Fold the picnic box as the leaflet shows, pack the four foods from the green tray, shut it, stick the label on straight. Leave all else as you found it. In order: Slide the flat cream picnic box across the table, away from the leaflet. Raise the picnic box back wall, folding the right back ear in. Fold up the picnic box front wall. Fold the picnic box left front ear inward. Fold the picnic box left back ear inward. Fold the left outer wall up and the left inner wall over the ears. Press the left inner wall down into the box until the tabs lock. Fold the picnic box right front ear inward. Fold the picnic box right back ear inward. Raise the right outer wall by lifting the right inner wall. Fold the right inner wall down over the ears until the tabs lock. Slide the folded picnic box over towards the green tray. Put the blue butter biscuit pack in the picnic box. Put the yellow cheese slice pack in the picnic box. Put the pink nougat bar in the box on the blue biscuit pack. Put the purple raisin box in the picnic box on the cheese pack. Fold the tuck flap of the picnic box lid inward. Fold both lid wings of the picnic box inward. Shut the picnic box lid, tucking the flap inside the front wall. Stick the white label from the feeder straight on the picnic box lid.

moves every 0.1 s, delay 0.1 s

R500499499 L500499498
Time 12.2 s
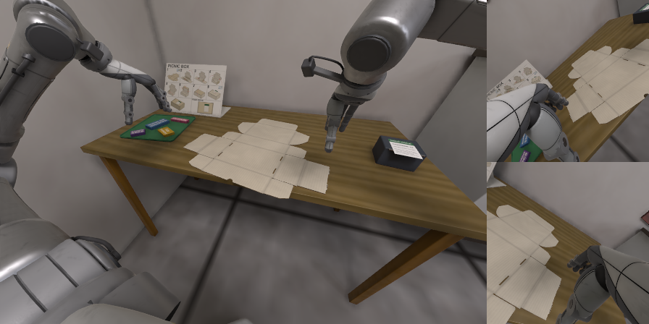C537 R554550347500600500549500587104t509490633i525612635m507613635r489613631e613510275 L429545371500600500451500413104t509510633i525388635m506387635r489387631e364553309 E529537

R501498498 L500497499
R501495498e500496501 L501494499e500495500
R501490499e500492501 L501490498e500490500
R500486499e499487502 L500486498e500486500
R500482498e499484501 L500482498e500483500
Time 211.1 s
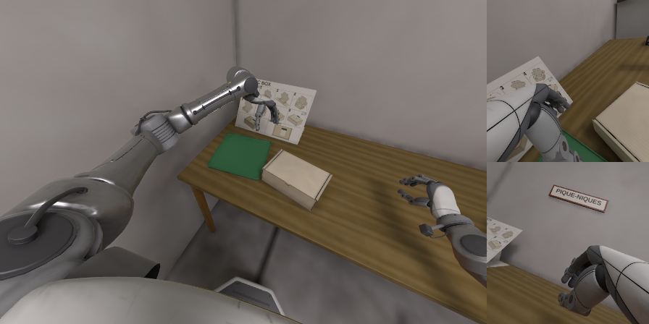C547 R642624333499568573533431565018t516535633i525568635m506569635r489571631e639595195 L524606410515596475418498443087t510501634i525397636m506397635r489397631e432576350 E517547

L481492530
L488495519501500499500
Rt500499500 L494497508501500499500
L497498501
hold
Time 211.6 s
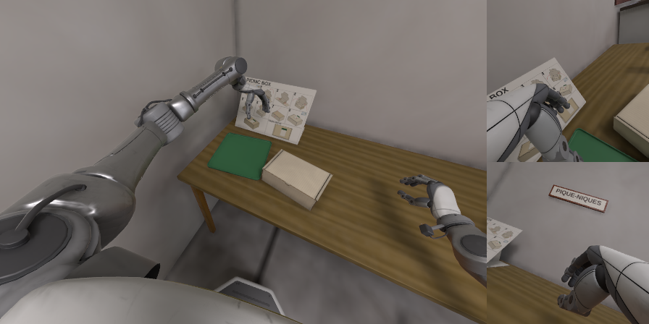C547 R642624333499568573533431565024t515531634i525571635m506571635r489571631e639594195 L516603424519595475417502444087t510501634i525397636m506397635r489397631e437569352 E517547

hold
hold
B493497500
B481491501
B469485502
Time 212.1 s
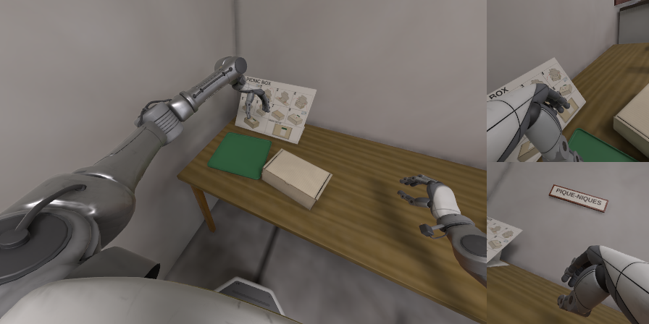C547 R642624333499569573533432565024t515531634i525571635m506571635r489571631e639594194 L516603424519595476417502444087t510501634i525397636m506397635r489397631e437569351 E517547

B458481502
B450478502
B446475502
B446475502
B450477502
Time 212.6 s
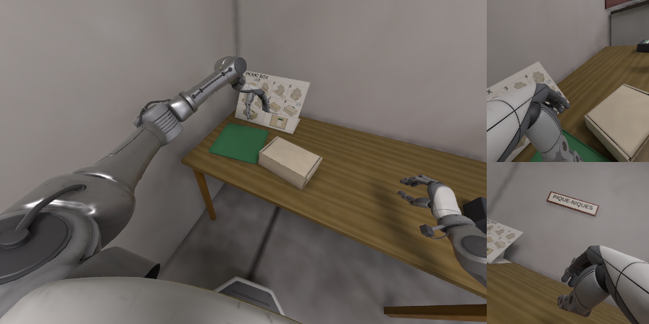C547 R642624333499568573533431565024t515531634i525571636m506571635r489571631e639594198 L516602424519595476417502444087t510501634i525397636m506397635r489397631e436570355 E517547

B456479502
B465483502
B476489501
B488495500
hold
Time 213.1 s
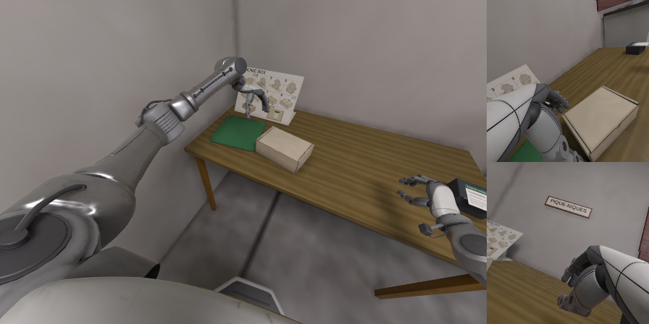C547 R642624334499568573533431565024t515531634i525571636m506571635r489571631e639595198 L516602426519595476417502444087t510501634i525397636m506397635r489397631e437570354 E517547

hold
hold
hold
hold
hold
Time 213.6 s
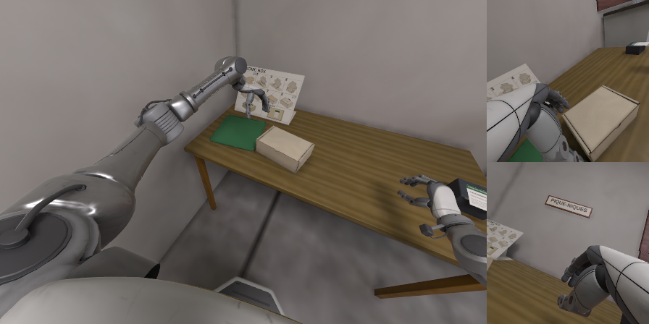C547 R642624333499568573533431565024t515531634i525571636m506571635r489571631e639594195 L516603424519595476417502444087t510501634i525397636m506397635r489397631e437570352 E517547

hold
hold
hold
hold
E487498
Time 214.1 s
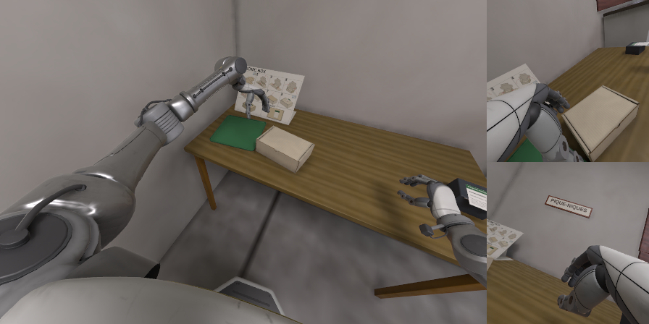C547 R642624333499568573533431565024t515531634i525571636m506571635r489571631e639595195 L516603424519595476417502444087t510501634i525397636m506397635r489397631e437569352 E517547

E461493
E427487
E396481
E375477
E369476
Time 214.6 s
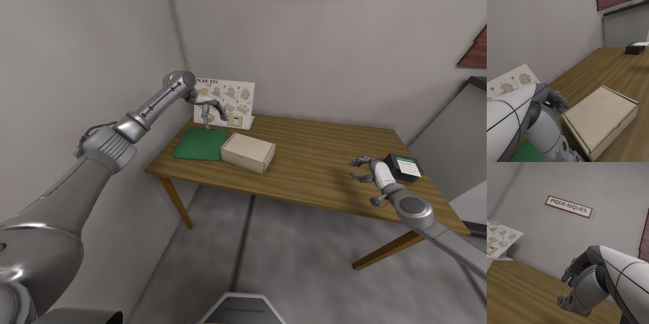C544 R603625373476568569511431572024t515531634i525571636m506571635r489571631e644596241 L454604420525595483439502421087t510501634i525397636m506397635r489397631e402571325 E498544

E379478
E405483
E441490
hold
hold
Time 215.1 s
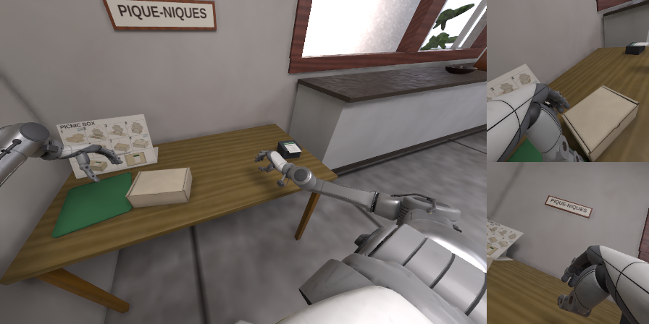C538 R515627406444568547472431567024t515531634i525571636m506571635r489571631e619597313 L364606369530595499488502401087t510501634i525397636m506397635r489397631e368572262 E467538

hold
hold
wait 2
R505498502501502499500
R512497506501504499500
R522496511502507498500
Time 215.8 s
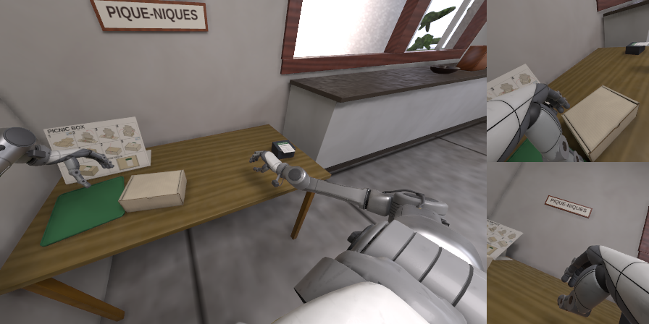C538 R513627407444568546471431567024t515531634i525571636m506571635r489571631e617596316 L361606366530595499490502400087t510501634i525397636m506397635r489397631e367572259 E466538

R532496516504510497500e507487500
R538495520505512496500e507485500
R540494523505513496500e506486501
R540494523505513496500e504490501
R540494523505513496500e503492501
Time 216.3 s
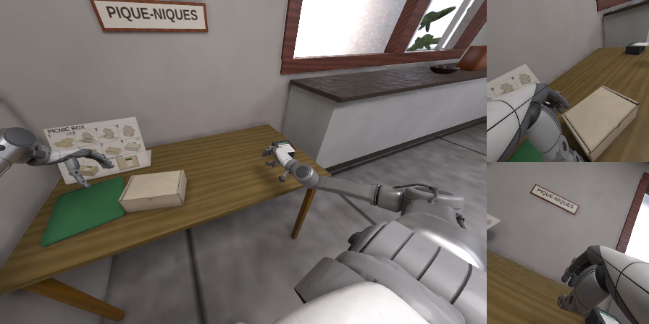C538 R528625416455568558478429567024t515531634i525571636m506571635r489571631e621590315 L361606366530595499490502400087t510501634i525397636m506397635r489397631e367573259 E466538

R540494523505514496500e502492502
R541495523505514496500e500496503
R540495523505513495500e498500503
R540495523505513495500e497501504
R538495522504513496500e496502505
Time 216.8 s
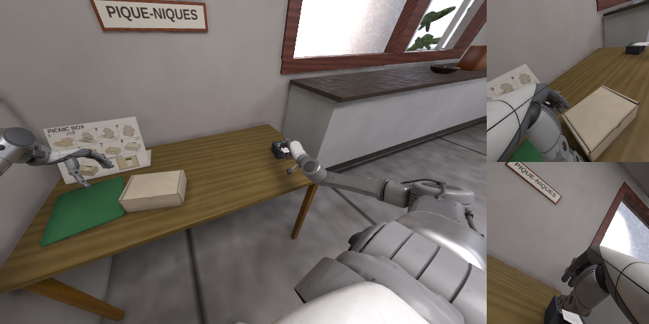C538 R551622430476565572489424564024t515531634i525571636m506571635r489571631e623586315 L361606366530595499490502400087t510501634i525397636m506397635r489397631e367572259 E466538

R534495519504512497500e495504505
R525496514503509497500
R515497508502506498500
R507498503
hold
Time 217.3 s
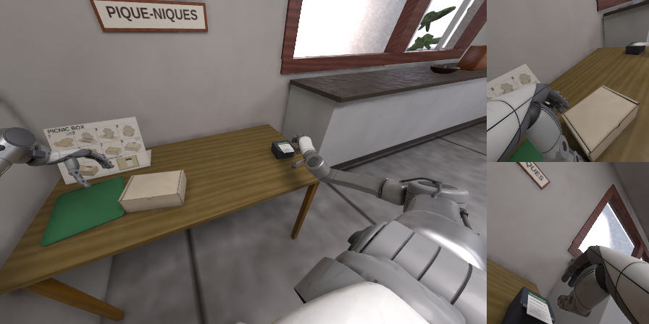C538 R570621441496561579497421561024t515531634i525571636m506571635r489571631e621586317 L361606366530595499490502400087t510501634i525397636m506397635r489397631e367572259 E466538

hold
hold
R499504500
R499511502
R499520505
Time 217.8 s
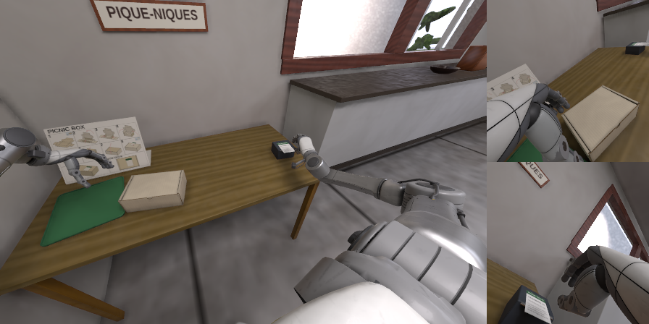C538 R570622442496560580497420560024t515531634i525571636m506571635r489571631e621588317 L361606366530595499490502400087t510501634i525397636m506397635r489397631e367572259 E466538

R499528508500501500500e484523507
R499533509e481524509
R499532510e480522510
R499526512e480517512
R499518514
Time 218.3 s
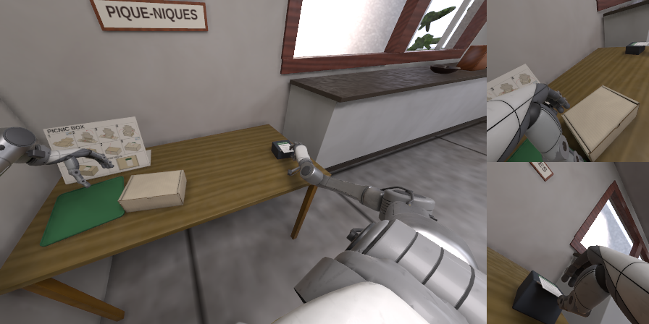C538 R570639447497560580498420560024t515531634i525571636m506571635r489571631e613598320 L361606366530595499490502400087t510501634i525397636m506397635r489397631e367572259 E466538

R499509515
R499503515i500499500r500499500
R500500514t500501500m500499500
R500499513
R500497511
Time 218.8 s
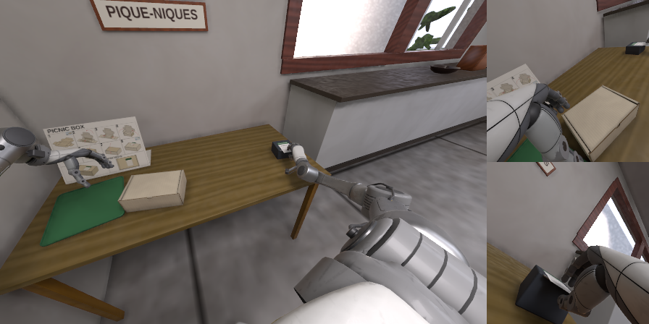C538 R570643456497560580498420560023t515531634i525570636m506570635r489571631e605601327 L361605366530595499490502400087t510501634i525397636m506397635r489397631e367572259 E466538

R499497509
hold
R500498500
hold
Rt500501500i500498500m500498500r500498500
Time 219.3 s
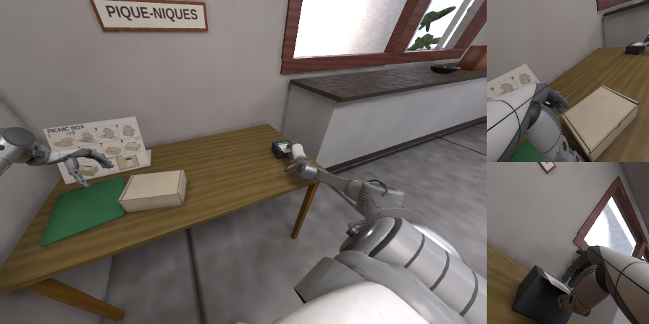C538 R570643460497561580498420561022t515532634i525570635m506570635r489571631e602601330 L361605366530595499490502400087t510501634i525397636m506397635r489397631e367572259 E466538

Rt501504500i500495500m500495500r500495500
R499498499i500495500m500495500r500495500
Rt501504500i500494500m500495500r500495500
Rt501504500i500494500m500495500r500495500
Rt501504500i500494500m500495500r500495500
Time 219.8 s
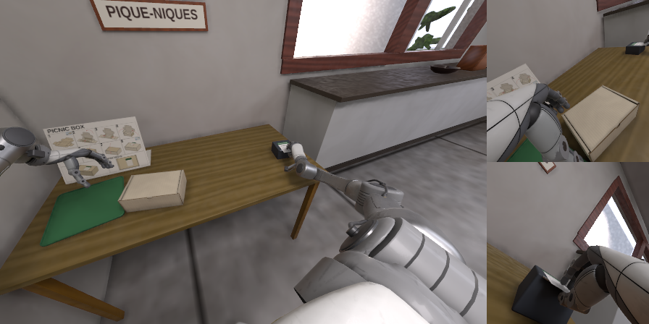C538 R570643460497561580498420561011t516536634i525563636m506563635r489564631e602601330 L361606366530595499490502400087t510501634i525397636m506397635r489397631e367572259 E466538

Rt501504500i500494500m500495500r500495500
Rt501504501i500495500m500495500r500495500
Rt501504500i500499499m500499499r500495500
Rt501503499i500498499m500498499
Rt501510496i499492497m500496498r500495500
